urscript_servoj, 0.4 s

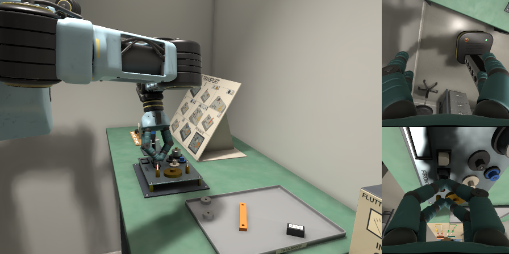R joints 84 -3 -102 74 -91 99 -86, 407 13 66, -9 -36 -93, 96 -27 1, 0, tips 18 -5 129, 19 5 130, -19 3 131, -19 -6 131. L joints 118 103 -88 133 -73 115 -56, 281 382 273, 0 0 -100, 0 -100 0, 112, tips 19 66 131, 19 -66 131, -19 -66 131, -19 66 131. Torso joints 683. Base. Camera 11 -693 373, 57 78 -26, 81 -58 2
servoj([1.4731, -0.0569, -1.7796, 1.2981, -1.5948, 1.7251, -1.4991]) # right
rq_move(255) # right
set_thumb([0.018, -0.005, 0.129]) # right
set_index([0.019, 0.005, 0.130]) # right
set_middle([-0.019, 0.003, 0.131]) # right
set_ring([-0.019, -0.006, 0.131]) # right
servoj([2.0603, 1.7975, -1.5370, 2.3239, -1.2825, 2.0139, -0.9800]) # left
rq_move(0) # left
set_thumb([0.019, 0.066, 0.131]) # left
set_index([0.019, -0.066, 0.131]) # left
set_middle([-0.019, -0.066, 0.131]) # left
set_ring([-0.019, 0.066, 0.131]) # left
set_torso([0.683])
set_base([0.000, 0.000, 0.0000])

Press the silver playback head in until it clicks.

servoj([1.5242, 0.0164, -1.7404, 1.3848, -1.5545, 1.7699, -1.4789]) # right
rq_move(158) # right
set_thumb([0.019, -0.029, 0.131]) # right
set_index([0.019, 0.029, 0.131]) # right
set_middle([-0.019, 0.030, 0.131]) # right
set_ring([-0.019, -0.029, 0.132]) # right
servoj([2.0629, 1.7968, -1.5337, 2.3285, -1.2777, 2.0165, -0.9735]) # left
set_base([0.000, 0.000, -0.0001])
